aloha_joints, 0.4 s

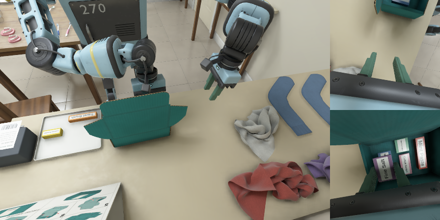R joints 81 -5 -76 79 45 -96 75, 480 98 117, 26 1 -96, 2 -100 0, 39. L joints 96 53 -77 91 91 -88 -54, 518 305 194, -2 -17 -99, -100 1 2, 40. Torso joints 468. Base. Camera 869 43 627, -57 16 -80, 24 97 2
[1.671, 0.929, -1.340, 1.591, 1.590, -1.541, -0.934, 0.36, 1.413, -0.081, -1.326, 1.384, 0.782, -1.668, 1.306, 0.36, 0.468, 0.000, 0.000, 0.000]

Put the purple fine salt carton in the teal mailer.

[1.671, 0.929, -1.340, 1.590, 1.590, -1.541, -0.935, 0.36, 1.364, -0.087, -1.356, 1.329, 0.739, -1.598, 1.291, 0.33, 0.468, 0.000, 0.000, 0.000]
